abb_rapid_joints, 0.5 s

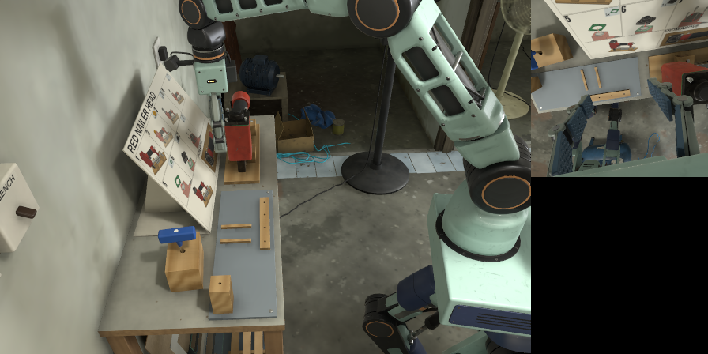R joints 1 33 -21 75 12 74 -41, 575 -146 241, 0 0 -100, 31 -95 0, 92. Torso joints 328. Base. Camera 293 633 783, 17 -75 -64, -98 -19 -4
MoveAbsJ [1.2,33.2,-21.5,75.1,11.9,73.6,-40.7], vmax, fine, tool0;
g_MoveTo 91.6;
Set_torso [327.7];
Set_base [0.0,0.0,0.0];

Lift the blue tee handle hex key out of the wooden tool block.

MoveAbsJ [-0.4,32.8,-16.2,76.6,9.0,71.6,-54.6], vmax, fine, tool0;
Set_base [0.0,-0.1,0.0];
